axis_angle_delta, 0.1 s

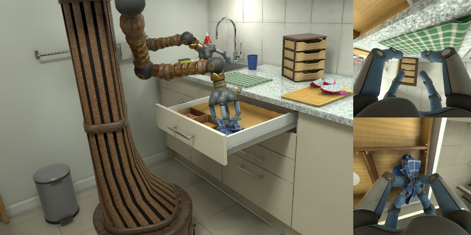R 459 -275 856, 11 -24 -96, -36 -91 19, 5, tips 0 -14 174, 12 1 172, 2 11 172, -10 -5 171. L 603 290 1019, 76 -15 -64, -38 70 -61, 72, tips 0 46 179, 46 0 179, 0 -46 179, -46 0 179. Base. Camera 101 -1552 1413, 9 93 -35, 99 -13 -8

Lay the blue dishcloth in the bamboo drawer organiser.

right position: -0.6 1.2 -0.7; rotation: 0.97 0.23 0.00 1.5; gripper: 0.0; thumb: 0.0 1.9 -1.3; index: -2.8 -0.1 -2.1; middle: -0.2 -2.6 -2.0; ring: 2.5 0.5 -2.0
left position: 0.0 0.0 0.0; gripper: 7.2; thumb: 0.0 0.0 0.0; index: 0.0 0.0 0.0; middle: 0.0 0.0 0.0; ring: 0.0 0.0 0.0
